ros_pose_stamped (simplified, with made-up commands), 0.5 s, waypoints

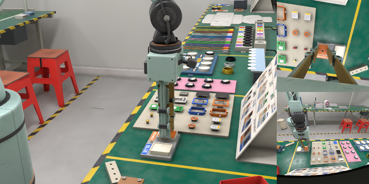R 205 -529 851, 0 0 -100, -100 0 0, 42. Camera -788 -753 1371, 89 28 -37, 28 -96 -4
pose: {position: {x: 0.2055, y: -0.5285, z: 0.8511}, orientation: {x: -0.707, y: 0.708, z: -0.002, w: 0.001}}
gripper: {position: 0.0418}

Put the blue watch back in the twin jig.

pose: {position: {x: 0.2155, y: -0.5268, z: 0.8688}, orientation: {x: -0.707, y: 0.708, z: -0.001, w: 0.000}}
